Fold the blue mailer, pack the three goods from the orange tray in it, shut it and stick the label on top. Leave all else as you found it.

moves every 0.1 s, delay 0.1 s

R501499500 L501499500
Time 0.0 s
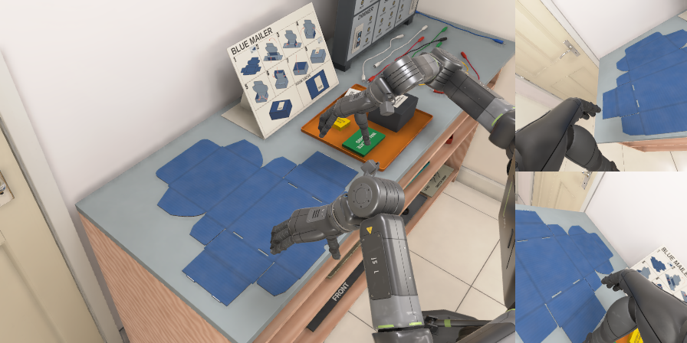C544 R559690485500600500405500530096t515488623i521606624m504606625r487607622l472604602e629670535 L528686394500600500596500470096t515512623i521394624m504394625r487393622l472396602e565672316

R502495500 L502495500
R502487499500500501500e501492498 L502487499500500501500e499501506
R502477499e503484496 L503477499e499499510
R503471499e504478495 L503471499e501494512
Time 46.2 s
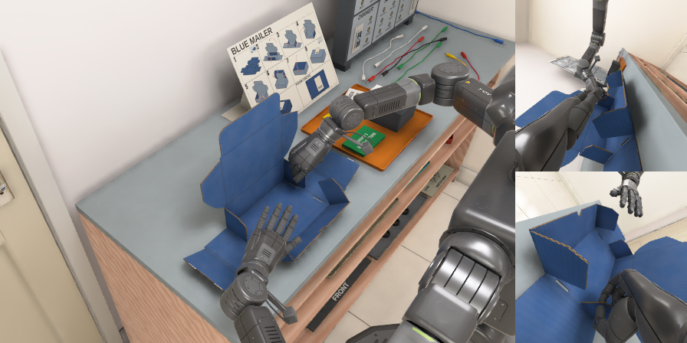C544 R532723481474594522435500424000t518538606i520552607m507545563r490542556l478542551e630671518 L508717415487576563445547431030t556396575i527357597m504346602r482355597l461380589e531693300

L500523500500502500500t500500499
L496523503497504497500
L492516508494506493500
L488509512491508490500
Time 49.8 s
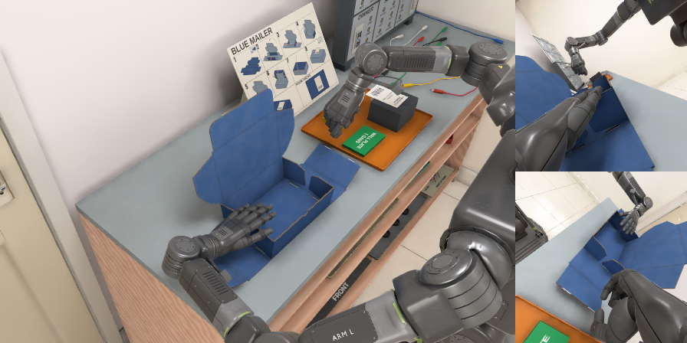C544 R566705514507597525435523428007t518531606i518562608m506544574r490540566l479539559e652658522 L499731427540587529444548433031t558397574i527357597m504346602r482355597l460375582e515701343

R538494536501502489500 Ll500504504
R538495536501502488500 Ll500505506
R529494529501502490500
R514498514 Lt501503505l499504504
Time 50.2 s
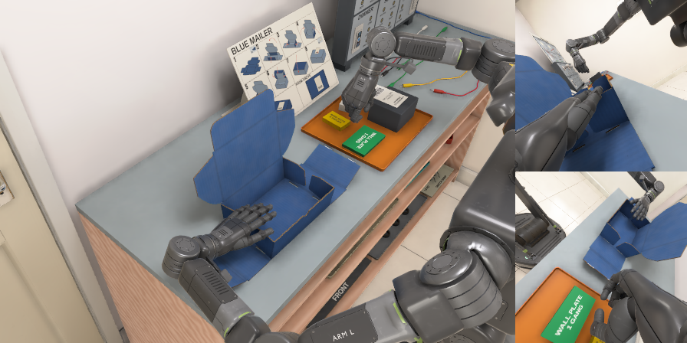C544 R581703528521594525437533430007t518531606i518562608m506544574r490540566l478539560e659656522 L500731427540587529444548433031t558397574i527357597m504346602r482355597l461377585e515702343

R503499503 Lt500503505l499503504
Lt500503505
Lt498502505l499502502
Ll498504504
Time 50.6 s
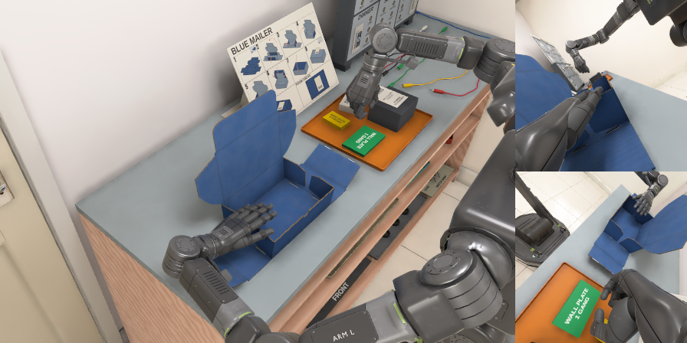C544 R583702529523594525437534430007t518531606i518562608m506544574r490540566l478539560e659656522 L500731427539587530443548433031t557397575i527357597m504346602r482355597l461378586e515702343

Lt498502504
R497500499 L501511498t501503504l498502501
R497500499 Lt501503504l498501501
hold
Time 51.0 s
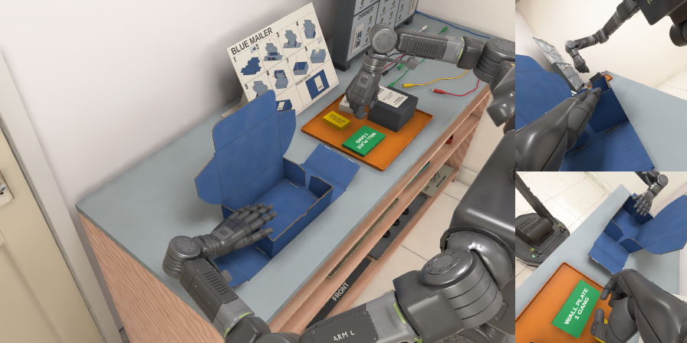C544 R582703529523594526437534430007t518531606i518562608m506544574r490540566l478539560e658656522 L500731427539587530443548433030t554396575i527357597m504346602r482355597l460378586e515702343

Lt502504504
Ll499502502
hold
Lt503503503
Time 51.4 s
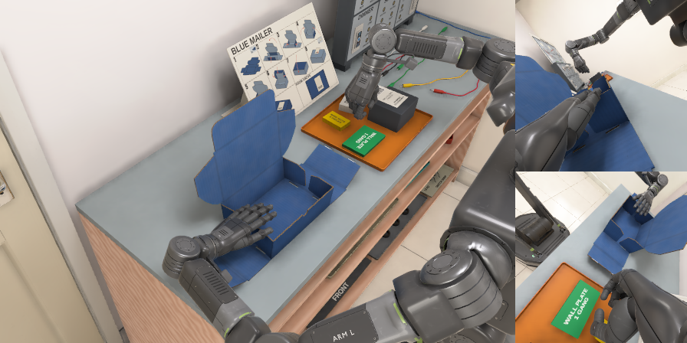C544 R582703529523594526437534430007t518531606i518562608m506544574r490540566l478539560e658656522 L500731427539587530443548433030t554396575i527357597m504346602r482355597l460377585e515702343

Rt501501501i499502501 Lt504503503l499502502
Rt517509503i498510507m500498508r500500502 Lt505503503
Rt537525498i497542510m498515537r499503524l500500509 Lt503503503
Rt544542486i504563499m497562550r495536552l495513534 Lt501503503
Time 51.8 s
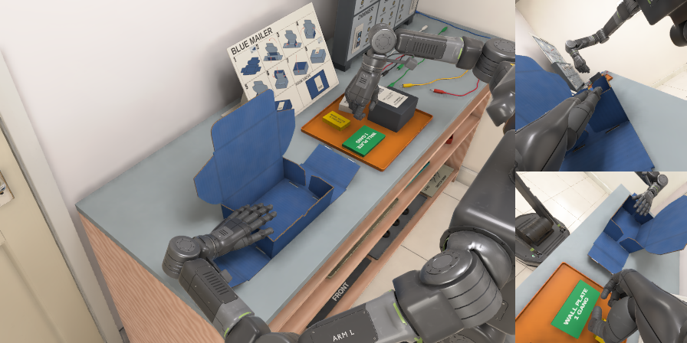C544 R582703529523594526437534430006t536540609i516578617m506543589r490539573l478538562e658656522 L500731427539587529443548433030t557396574i527357597m504346602r482355597l460377585e515702343

Rt529552473i507562483m498605519r493589538l485552542 Lt501503504
Rt501550468i508534484m500588492r494594508l480579516
Rt491532478i506513491m502544480r497565479l485565493 Lt499502504
Ri504507494m501511491l496530485
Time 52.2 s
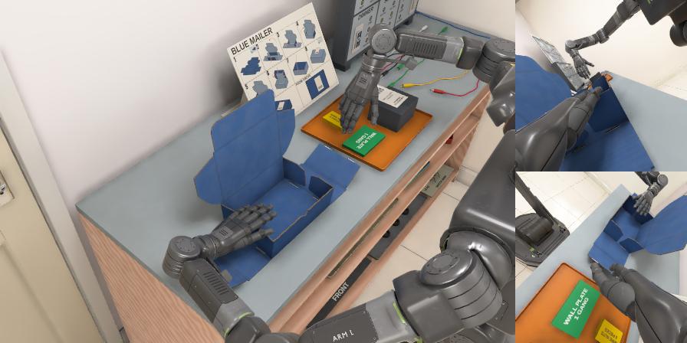C544 R582703529523594525437534430029t562599577i524639602m504647609r483636606l460612595e658656522 L500731427539587530443548433030t556396575i527357597m504346602r482355597l460377585e515702343

Rt494506495i503505495m500506493r500509491l501508492 Ll500502503
R500504500t496502500l501505495 L500510499498500500500
R505520500500502500500i501502497l500505495 L498510503498502500500
R508537500500503500500i500502498m500501499 L496511506498503500500l499502502
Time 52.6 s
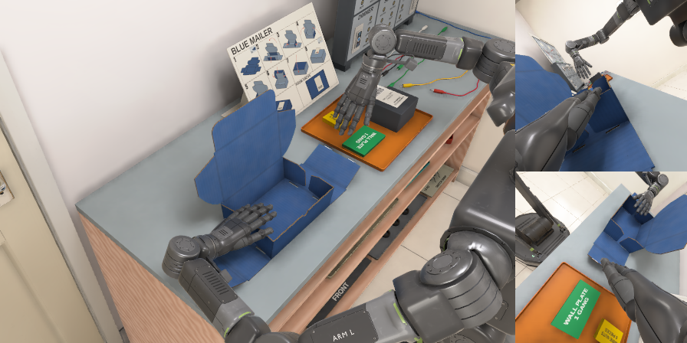C544 R583706529523594525436534431029t556604574i527643598m504653602r483645597l460622586e659657522 L499731427540587529442549434030t556397575i527357597m504346602r482355597l461376584e514701344

R506545500t501499500 L497511505l498502502
R500544499500501500500i500502498e500511500 Ll497503503
R495535495t501500500i500501498 Ll497504504
R488524488500500500500t499500500 Lt499501502l497505505
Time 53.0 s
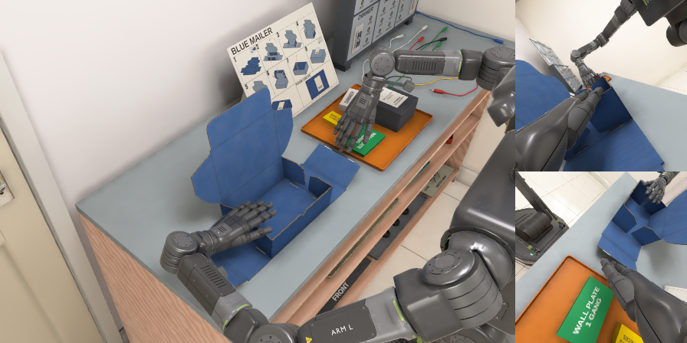C544 R584723528524594525435534432030t556604574i527644597m504653602r483645597l460623585e661662522 L499731429540587529440548436031t557397575i527357597m504346602r482355597l461376584e514701347

R475512474t499500500
R467504464i500501498 Lt498500502l497504505
R468500466i500501498 Ll497505505
R477498475 Lt498500501l497505505
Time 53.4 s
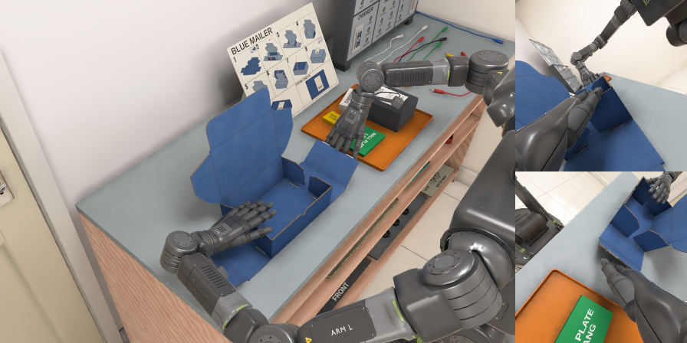C544 R573726516524594525435534432029t555604574i526642600m504653602r483645597l460623585e651664522 L499731429539587529440549436031t556397576i527357597m504346602r482355597l460376584e514701347

R486495486 L500511499t499501502
R491490492 Lt499501502l497504504
R494486494m500503496e495492500
R493483493498500501500 Lt499500501
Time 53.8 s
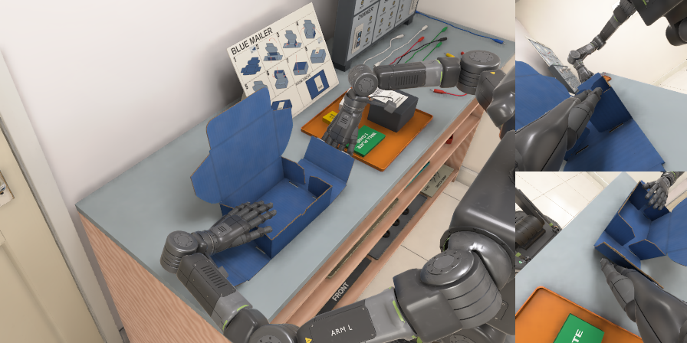C544 R570723512524594525435534433027t555604574i526641600m504650606r483645597l460623585e648663522 L499731429539587529440548436030t556397575i527357597m504346602r482355597l460378585e514701347

R492485492495500505500m500505494
R491488491491500509500m501505495
R489492489488499512500m500505495 Lt500501501l498504505
R487496486486499513500m501505494
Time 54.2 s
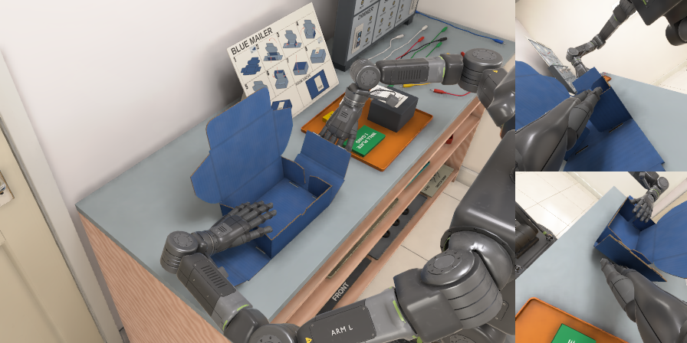C544 R566719508513598514432519429028t555604574i526641600m504653603r483645597l460623585e650664522 L499731429539587530440548436030t556396575i527357597m504346602r482355597l460377585e514701347

R484501483486500513500m501504495 Lt499500501l498504505
R484505483487500512500 Lt498500501l498503504
R489504490m501503496 Ll498504505
R495501497497500503500 Lt497500501
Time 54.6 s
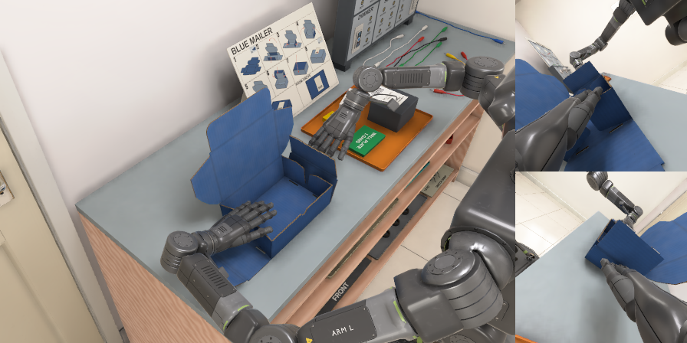C544 R560720502498600498431497428029t555604574i526641600m504654601r483645597l460623585e652669522 L499731429539587530440549437030t556397575i527357597m504346602r482355597l460376584e514701346

hold
R499500500500500500500m500502497 Lt497500502l498505505
Rm500502498 Lt499500502
Ll497504504
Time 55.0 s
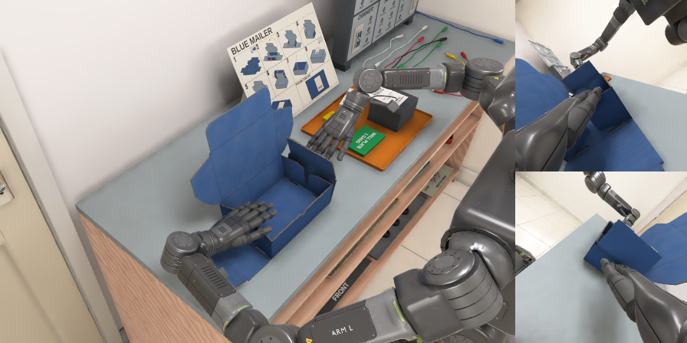C544 R560720501498600497431496428029t555604574i526641600m505654601r483645597l460623585e652669522 L499731429539587530440548437030t555396575i527357597m504346602r482355597l461377586e514701346

Rt501500500i500500499m500499501 Lt498500502l497504504
Rt518487506i499497502r500499500
Rt530457521i497497502m499495503r501497502l501500500 Lt499501502
Rt517424535i496493503m499486505r503494504l504501500
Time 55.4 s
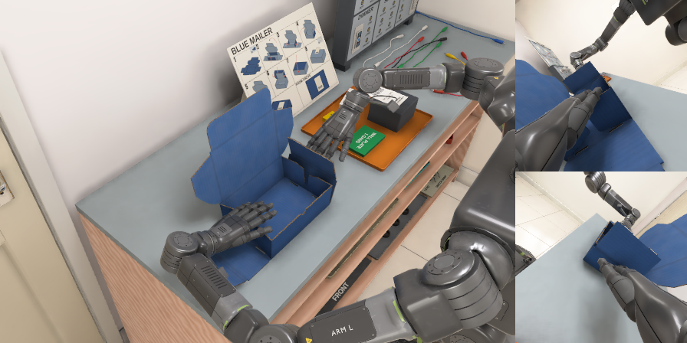C544 R560720501498600498431497428039t573589582i525636605m505650605r483643598l460623585e652669522 L499731429539587530440548437030t555396575i527357597m504346602r482355597l460377586e514701346

Rt479402535i497496500m499480504r504489506l507501499
Rt437404514m500489500r503493503l508502499 Lt499500501
Rt443436497i499498500m500496498 Ll497504503
Rt464468489m500499498r501497501
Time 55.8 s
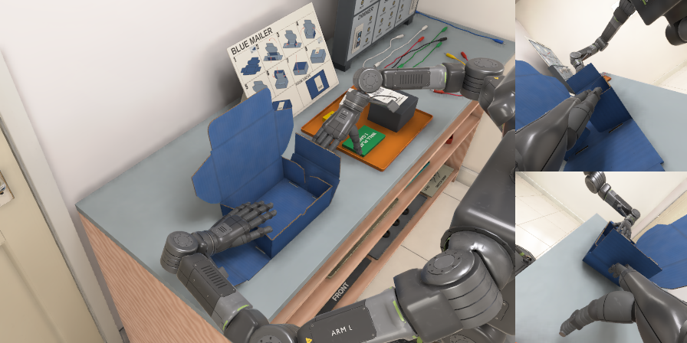C544 R560720501497600497431496428096t530475614i522631606m504632609r487634603l468625584e652669522 L499731429539587530440548436030t556396575i527357597m504346602r482355597l460378586e514701347

Rt486488492m500498499 Lt499501501
Lt500501502
R498500499t497500499i500498502m500498502r500496503l501498503 Lt499501502l498503503
R494499495498500502500t499507506i500492507m500493507r500491507l502493507 Ll498502503
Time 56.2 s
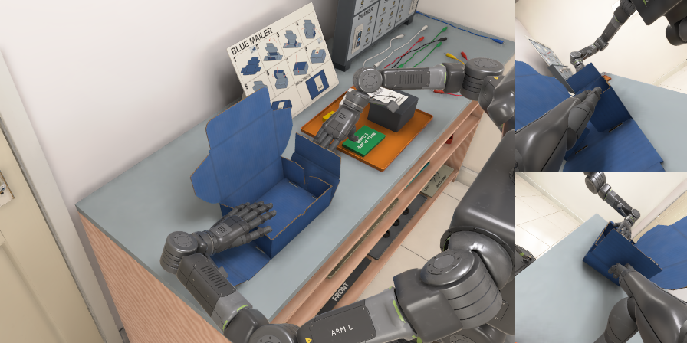C544 R560720501497600497431496428096t516464607i521629607m504629608r487630605l470623586e652669522 L499731429539587529440548436030t556396574i527357597m504346602r482355597l460378585e514701347

R489498491495500504500t499512509i500488510m500490509r500487510l502489511
R489498491494500505500t500511508i500487509m500489509r500488509l501490509e498502500 Lt499501502
R491499493494500506500t500508505i500487509m500488508r500488508l500490508e500505499 Ll499505506
R493500494494500506500t500505503i500488508m500488508r500488507l500490507e502507499
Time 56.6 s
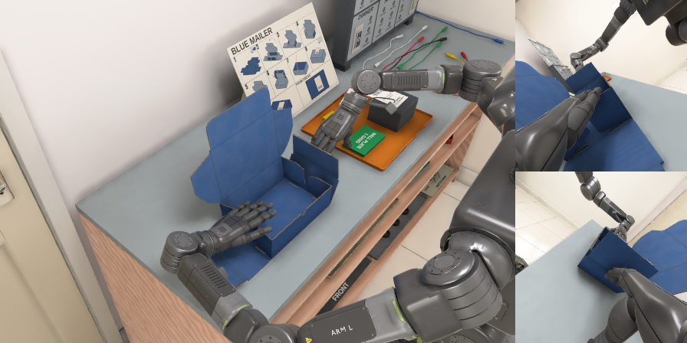C544 R556719498490599490431486429096t515477617i521615619m504615620r487615617l472610598e651671521 L499731429539587529440548436030t555396575i527357597m504346602r482355597l460376584e514701347

R494501494494500506500t500504502i500488506m500489505r500488505l501490506 Ll499506506
R494501494494500505500t500504503i500486504m500488503r500489502l501491505
R493500494494500505500t500506504i500488502m500489501r500490501l500494503 Lt499500501
R493500494494500506500t500508504i500492499m500488500r500488500l500497502
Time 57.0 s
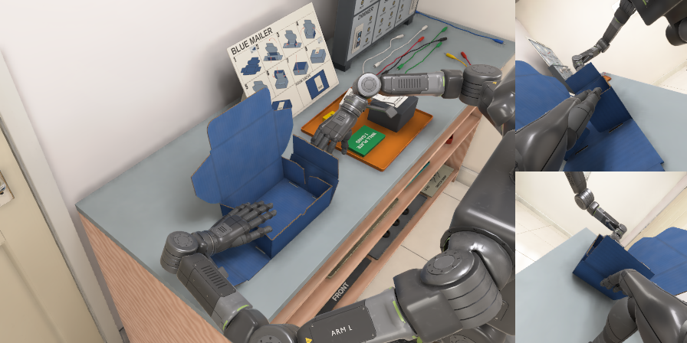C544 R554719495482597481433474431096t515482621i521595627m504598626r487600621l472598605e652674521 L499731429539587529440548436030t555396575i527357597m504346602r482355597l460379586e514701347

R494500494494500506500t500510504m500489500r500488500
R494501495494500506500t500513503i500499498m500489500r500488500l500499501
R493501494494500505500t500510501i500495499m500489500r500488500l500494502
R493501494494500505500t500511500i500489500m500495500r500495500l500489503 Lt499501501
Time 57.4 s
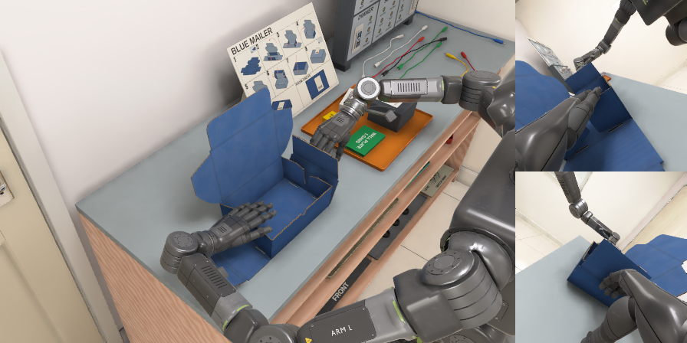C544 R551719493474593473436462433075t515497625i521590626m504583626r488584622l472595607e653678520 L499731429539587529440548436030t555396574i527357597m504346602r482355597l460378586e514701347

R493501494494500506500t500510500i500489500m500497500r500496500l500488502 Ll498503504
R493502494494500506500t500511500i500495500m500499500r500498500l500497500
R493500494494500506500t500511500i500498500l500500499 Lt499500502
R493495494495500505500t500506500i500495500m500498500l500499499 Lt498500502l498504505
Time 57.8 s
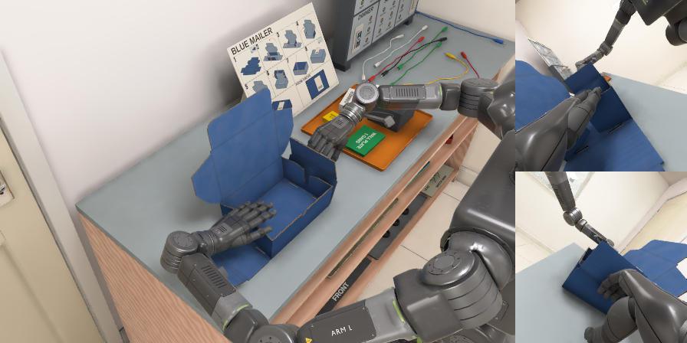C544 R549719490466587465440451437055t515510625i521580626m504578625r488580622l473585609e653683518 L499731429539587530440548436030t555396574i527357597m504346602r482355597l460377585e514701347

R493488493495500505500t501517498i500488498m500496499 Lt498500501l498504504
R491484491t502527495i500485497m500494498l500498500e496497501 Lt499500501l497505505
R488483488t500499500i500505500m500504500e492493502
R484486484m500508501e486494501
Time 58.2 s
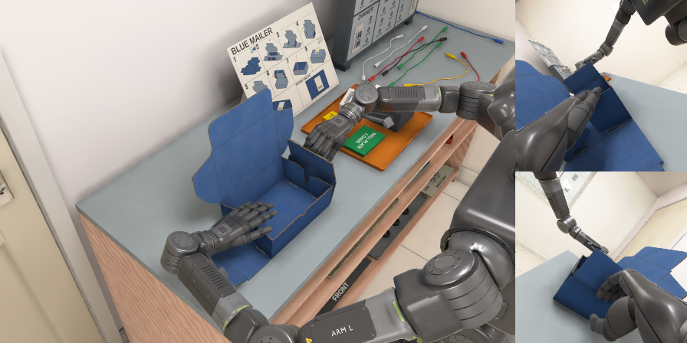C544 R545713486462584461442445440027t516529622i521569624m504573624r488580622l473582609e651683519 L499731429539587530440548436030t556396574i527357597m504346602r482355597l460377585e514701346

R480493480m500509502e482499500 Lt499501501
R479501478i500505501m500503501e480502498 Lt499501501
R479506478i500504501e481504497 Lt499501502l498503503
R486505485 Lt500502503l499503502
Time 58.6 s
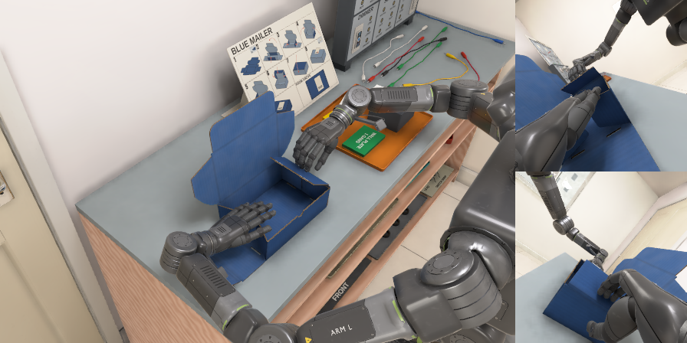C544 R538712478462584461442445440050t515515624i521579626m504579625r488580622l473582609e644683518 L498731429540587529440548436029t555396573i527357597m504346602r482355597l459378587e514701347

R494504493 Lt501502503l499502502
Ri500499500 Lt500502503l500502502
hold
Ll500502502
R499504499503499497500t500505500i500495500m500496501r500495500l500496500 Lt501502503
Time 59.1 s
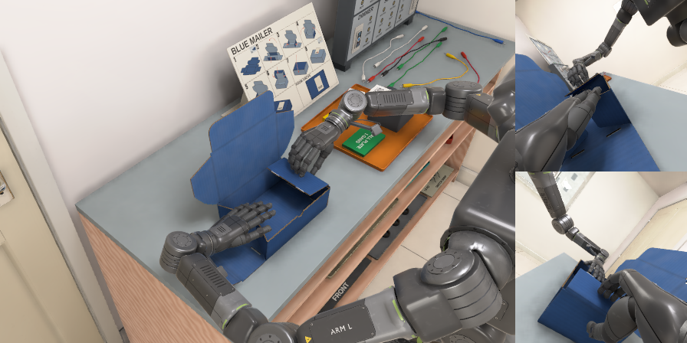C544 R536712476462584460442445440050t515514624i521580626m504579625r488580622l473582609e643684518 L498732429540587528441548435030t555396574i527357597m504346602r482355597l460379586e514701347

R496508498508498492500i500494499m500496500 Ll500502502
R495512497512498488500t500505500i500494500m500495500r500495500l500496500
R496515497514499486500t500504500i500494500m499500500r500495500l500496500 Lt499502503
R498516498515500486500t499504500i500501500m500501500r500495500l500496500 Lt498502504
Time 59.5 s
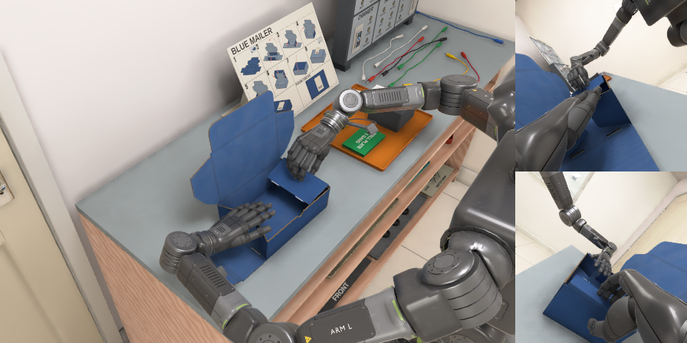C544 R535717475475593472437463432040t516520624i521574626m504576625r488574622l472577609e636677518 L498732429540587528441548435030t555396574i527357597m504346602r482355597l461379586e514701347

R498516499516500486500t499504500r500495500l500496500e477474500 Lt498502504
R498516499516500486500t500504500r500499500l500496500e475475498 Lt500502504
R499517499515500486500t500504500r500501500l500495500e474478496 Lt499502503
R500515500512500488500t500504500r500501500l500495500
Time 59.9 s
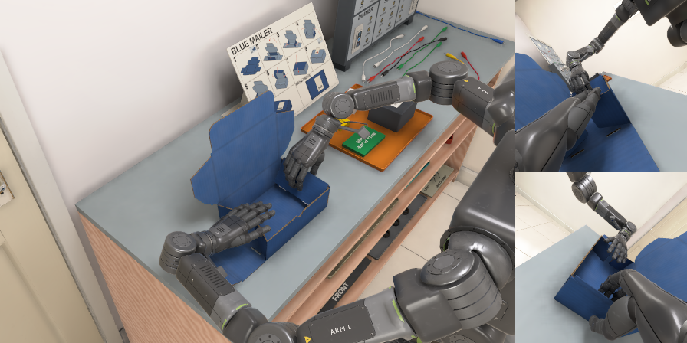C544 R535723475494600493433491427037t515525625i521576625m504577625r487573622l472571609e626668518 L498732429541587528441548435030t554396574i527357597m504346602r482355597l461379586e514701347

R501509502507499493500t500504500l500495500 Lt499502503
R503505503t500504500i500499500r500499500l500495500 Lt501502503l498501502
Rt500504500i500499500l501500500 Lt503503503
R504503503t500504500i500499500l500501500 Lt502502503l498500501
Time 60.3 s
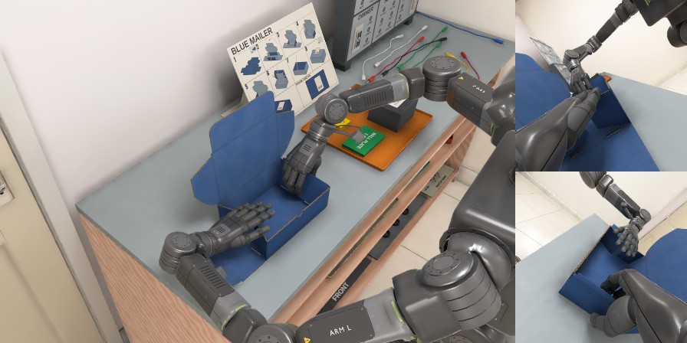C544 R535725476499600500433500426033t515530625i521577625m504577625r487574622l472568610e623666517 L498731429540587528441548435030t553396574i527357597m504346602r482355597l460377585e514701347

R503502504t500504500i500499500r500499500 Lt501502503l498500500
R504502504500500500500t500504500i500499500r500499500 Lt501502503l498501502
R504502503501500501500t500504500i500499500m499500500r500499500 Lt500501503
R504502503501500503500t500504500i500499500m499500500r500499500 L501509499
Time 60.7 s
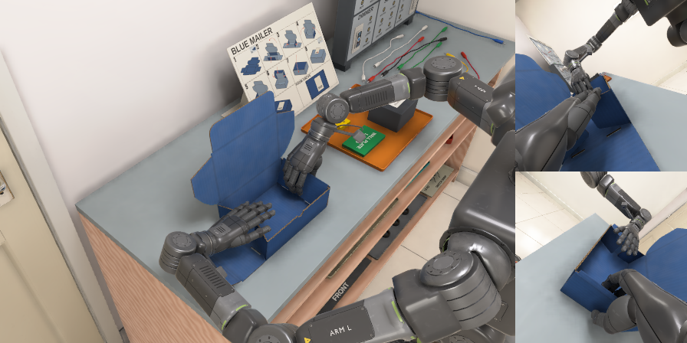C544 R536726476498600501433500425029t515534625i521578625m504579625r487576622l472571610e624666517 L498731429540587528441548435030t554396574i527357597m504346602r482355597l460376584e514701347

R505501504501500505500t500504500i500499500m500499500 L501507499t498501503l498502503
R505501504501501506500t500504500i500499500m501500500 L500505499t497501503l498503503
R505501503502501508500t500504500i500499500r500499500l501499500 L500503498l498504504
R504501503503501511500t500504500 L500503498l499506506
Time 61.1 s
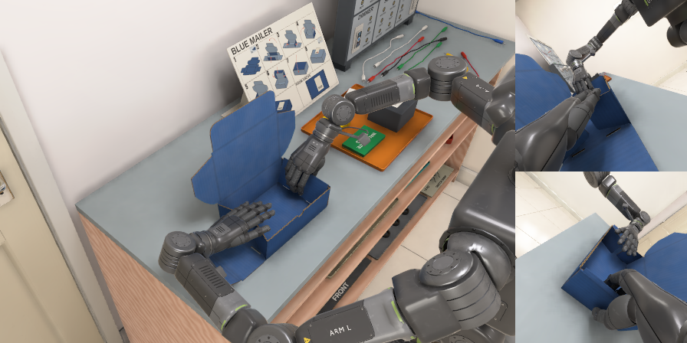C544 R537726477490599503433496426026t515539625i521580626m504580625r487577622l472571610e628666518 L498731429540587528441548436030t553396576i527357597m504346602r482355597l460377586e514701347

R504501502504501513500t500504500 L500503498t498500501l499505505
R504500502505502514500t501510496i500493499m500496499r500497499l500504499 L501503499l498501500
R504500501505502515500t502522489i500485498m500492498r501495499 L501504499t498500500l498499498
R504501500505502516500t504531482i499479496m500489498r501494498l500502500 Lt502499498l498498497
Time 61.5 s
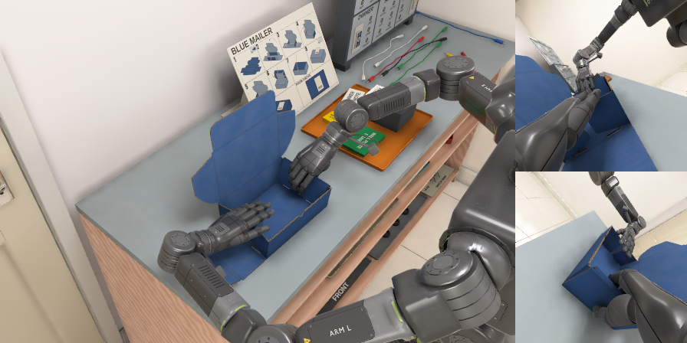C544 R537727478472595510433489426019t515544623i521578625m504578625r487576622l472575609e636668520 L498730428540587528441548435030t551396577i527357597m504346602r482355597l460380589e514700346

R503500499505502517500m500490498r501494499l500501500 Lt504500499l499498497
R503499498505502517500t504526486i499482496m500491498r500493499l501497500 Lt503500498l499499497
R502499497504503516500t505523487m500492498r500493499 Lt502500498l499499497
R502499498504502514500 Ll499499497
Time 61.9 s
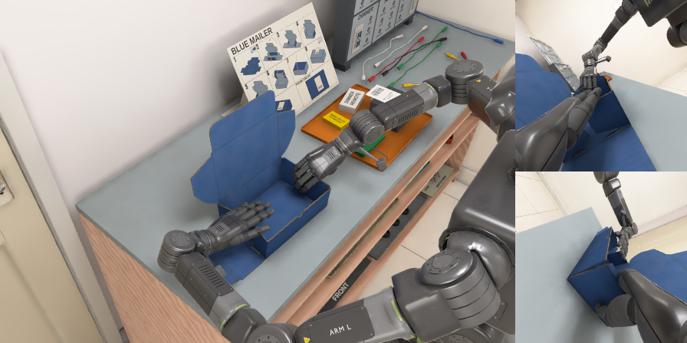C544 R538727478455588517434480427010t515548622i521572625m504573625r488573622l472575609e642671521 L497730428540587528441548435030t554396575i527357597m504346602r482355597l460379587e514700346

R501500499t504526485i499487497m500495498r500494499l500498500 Ll499499497
R501501500 Lt501500500l500499496
R501503500 Ll500499496
R500504500 Lt499500501l500499496
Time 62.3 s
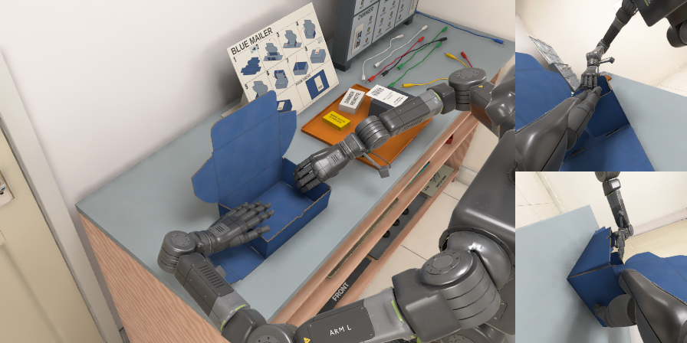C544 R538727478449584520435477428010t517546622i521571625m504572624r488572622l473574609e646676520 L498731428540587527441547435029t557396573i527357597m504346602r482355597l460378585e514700346

R500507500 L501501500l500499499
R501508500 Ll500499500
R501510500 Ll500499501
R501513500 Lt498500502l500501502
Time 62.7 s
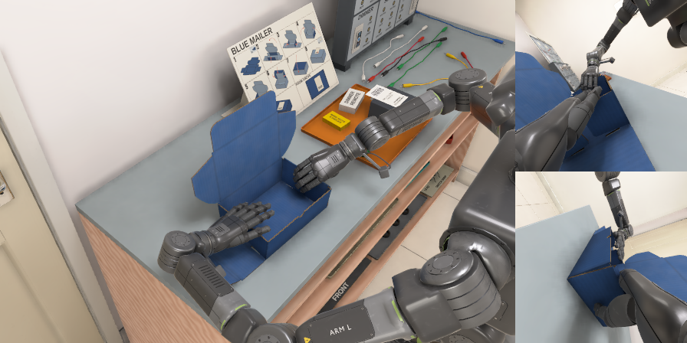C544 R538728478449584520434477428010t516546622i520570624m504572624r487572622l472574609e645677520 L498731428540587527441547434030t556396574i527357597m504346602r482355597l460376583e514700347

R501515500t504528484i500488497r500496499
R501517500
R501519501 Lt499501501
R501521501
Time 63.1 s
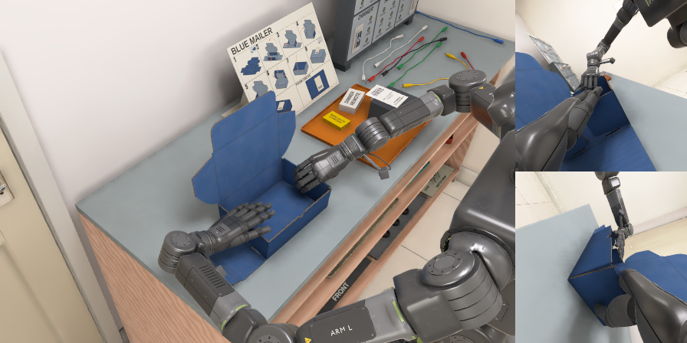C544 R538728478449584520434477429006t515547622i521567624m504570623r487571621l472574609e645677520 L498730428540587527441547434030t557396574i527357597m504346602r482355597l460377585e514700347

R501522501 Lt497500501
R501522501 Lt497500502
Ri500493498r500499500 Lt499500502
R501522501 Lt499500502
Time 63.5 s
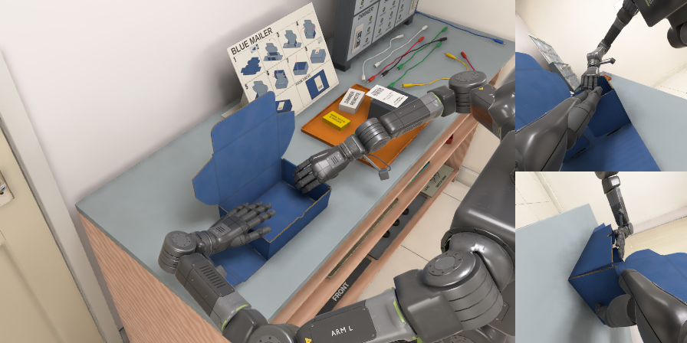C544 R538728477449584520433477429005t514547622i520566623m504569623r487571621l472575609e645678520 L498730428540587527441547434031t558397574i527357597m504346602r482355597l460377585e514700347

Lt496499501
Lt495499501
hold
Lt495499502
